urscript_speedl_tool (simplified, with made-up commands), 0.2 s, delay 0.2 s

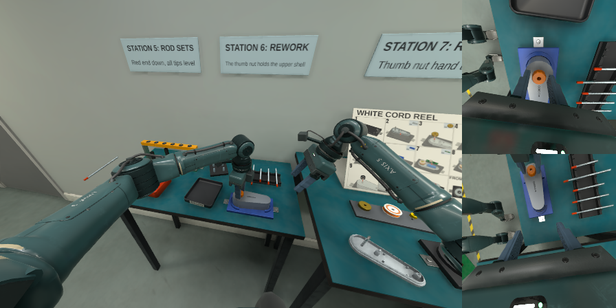R 223 358 388, -43 90 8, 19 0 98, 68. L 37 456 428, 0 100 1, 42 -1 91, 35. Base. Camera 530, 0 55 84, 100 0 0

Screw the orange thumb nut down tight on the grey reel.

right: speedl(in_tool([0.000, 0.000, 0.000, 0.00, 0.00, 0.00]), a=5)
right: rq_move(97)
left: speedl(in_tool([0.000, 0.000, 0.000, -0.02, 0.01, -2.02]), a=5)
left: rq_move(174)
set_base([0.000, 0.000, 0.00])
